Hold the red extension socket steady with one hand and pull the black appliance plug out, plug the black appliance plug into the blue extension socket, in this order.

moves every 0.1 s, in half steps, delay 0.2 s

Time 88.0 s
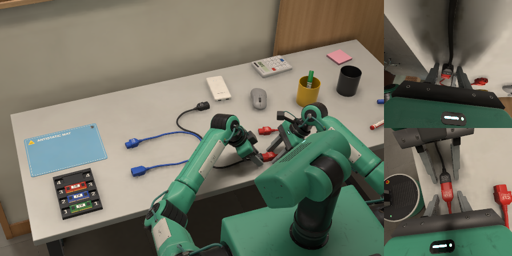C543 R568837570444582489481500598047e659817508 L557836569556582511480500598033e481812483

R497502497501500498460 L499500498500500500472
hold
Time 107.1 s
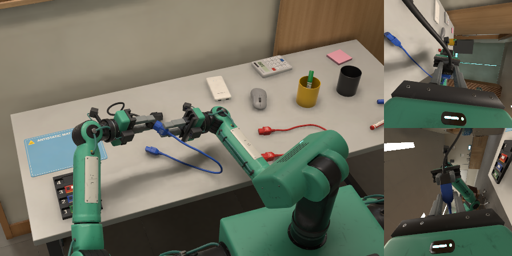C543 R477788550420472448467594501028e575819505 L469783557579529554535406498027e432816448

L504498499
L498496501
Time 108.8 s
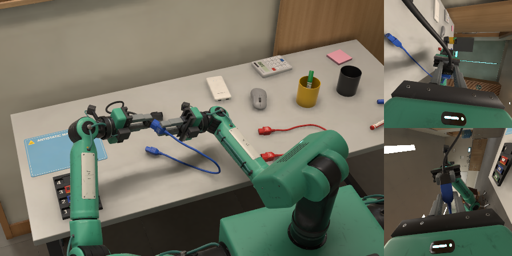C543 R475787551418472449467594501028e574819505 L467782557581529551535406498027e432814449

hold
R506498502
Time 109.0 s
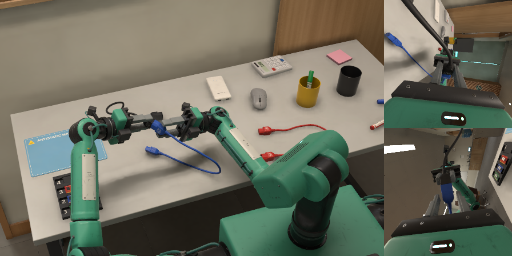C543 R475787550419472449467594500057e574819505 L467783557581529552535406498027e432814449

R520500510
R539504522
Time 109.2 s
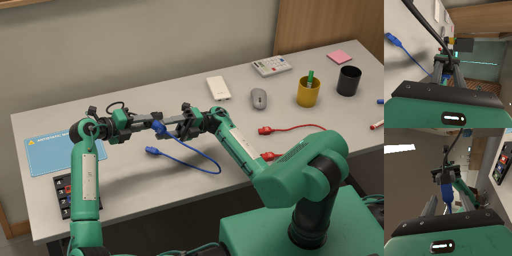C543 R475787551419472449467594500057e574819505 L467783557581529552535406498027e432814449

R563504535
R577500543502500501500e534494525 L504496501498500499500
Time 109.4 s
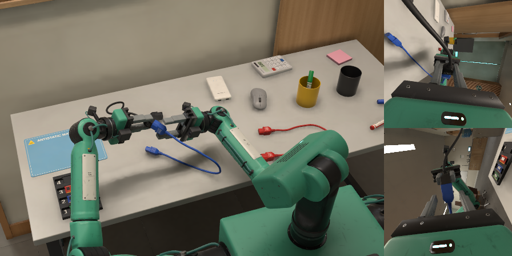C543 R477787552419472449467594501057e576819506 L467783557581529551535406498027e432814449

R579492544513498498500e536480535 L505498510494496498500
R572484540524496495500e537464544 L510500522488490497500
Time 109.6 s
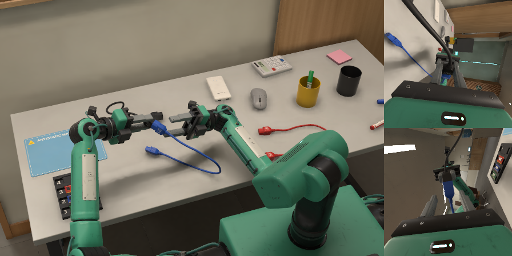C543 R485788556419472449467594501057e581820508 L467783557581529551535406498027e432814449

R563478533531496492500 L513502533480486496500
R558472529534496491500 L515504540474482495500
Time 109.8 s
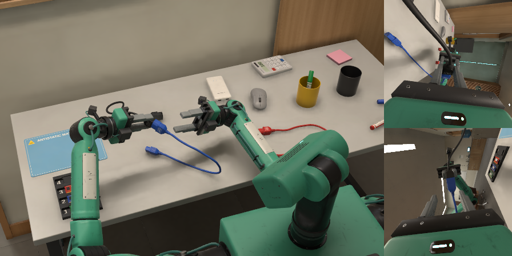C543 R494787562419478446469595509057e585817513 L468783559579530553533406504027e432814451

R553462526534496489500 L517508542473480494500
R548454522534496491500 L515512540471480494500
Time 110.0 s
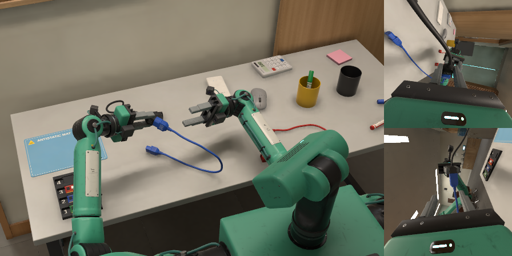C543 R500784566419488443472594520057e589812518 L469783564577534555531406515027e433812453

R539454518529496492500 L514514537471480494500
R530456513525496493500 L513518535470480495500
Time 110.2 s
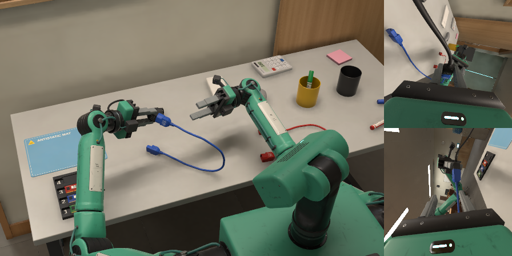C543 R505780569420498441474592531057e592807522 L471785568573538556527408527027e434810456

R519464508518496495500 L512518531470480495500e518486530
R513472504514498496500 L511520528471480494500e518488530
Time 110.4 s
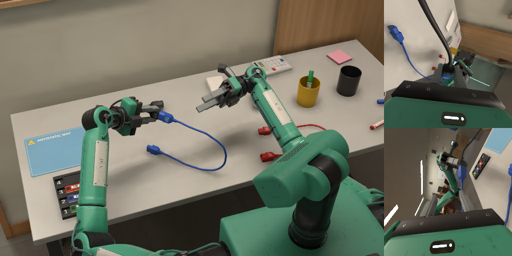C543 R508776570420504440476590538057e594801526 L472787572571542557524410536027e434808459

R506484500 L511524526471480494500
L511526526471480494500
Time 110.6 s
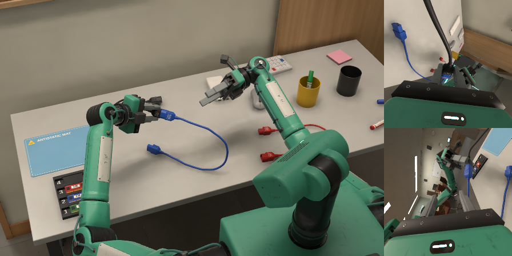C543 R509773571421509439477587543057e595798527 L473789575567547557519414548027e436807462

L510526522471480494500
R502498499 L507530519471480494500
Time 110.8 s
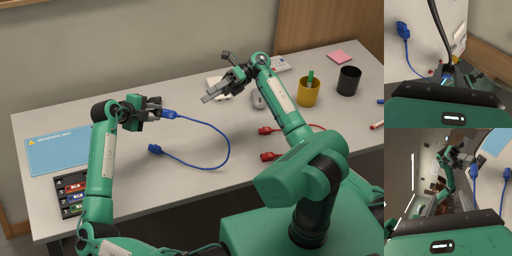C543 R510772571421511439478587544057e595798528 L474792578564552556513420558027e437805464

R502498499502500501500 L508530517470480495500
L506530514470480495500
